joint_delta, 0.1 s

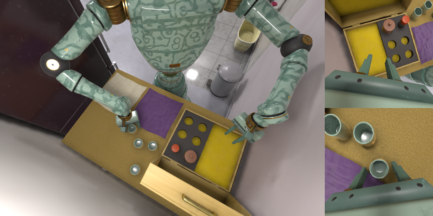R joints 80 53 -124 108 -150 52 -123, 414 -277 38, 28 4 -96, 17 -99 0, 70. L joints 76 43 -81 85 108 -75 -5, 556 192 200, 18 -36 -91, -90 -44 -1, 38. Torso joints 410. Base. Camera 656 -112 880, -38 2 -93, 12 99 -2

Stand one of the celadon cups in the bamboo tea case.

R501500500500502500499469 B500500500
